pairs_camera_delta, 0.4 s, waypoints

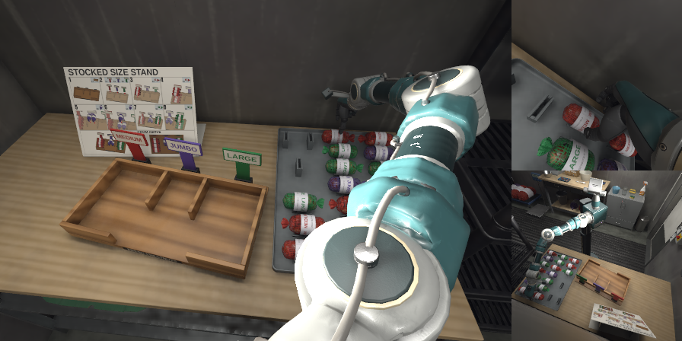R 299 -168 903, 1 67 74, 7 -74 67, 40, tips 15 9 124, 15 84 125, 6 44 74, -10 40 66, -21 39 60. Base. Head -55 48. Camera 1473, 0 -67 -75

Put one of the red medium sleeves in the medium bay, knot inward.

position x=+0 y=+30 z=+29 rotation rx=+0.0 ry=+0.1 rz=+0.0 thumb thumb_x=+0 thumb_y=+0 thumb_z=+0 index index_x=+0 index_y=+0 index_z=+0 middle middle_x=+0 middle_y=+0 middle_z=+0 ring ring_x=+0 ring_y=+0 ring_z=+0 little little_x=+0 little_y=+0 little_z=-1 | base forward=+0 left=+0 turn_left=+0.0 | head pan=+0.1 tilt=+0.0
